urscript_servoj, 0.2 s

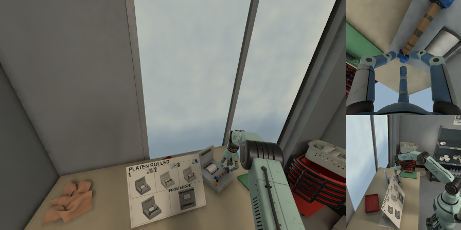R joints 31 57 58 2 62 -53, 568 -341 944, 0 0 -100, 93 37 0, 38, tips 0 -27 146, 23 13 147, -23 13 147. Torso joints 322. Base. Camera 58 187 1609, 89 -23 -39, -25 -97 0
servoj([0.5383, 0.9898, 1.0093, 0.0388, 1.0827, -0.9309])
rq_move(187)
set_thumb([0.000, -0.027, 0.146])
set_index([0.023, 0.013, 0.147])
set_middle([-0.023, 0.013, 0.147])
set_torso([0.322])
set_base([0.000, 0.000, 0.0000])

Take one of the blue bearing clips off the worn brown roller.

rq_move(225)
set_thumb([0.000, -0.015, 0.146])
set_index([0.013, 0.007, 0.147])
set_middle([-0.013, 0.007, 0.147])
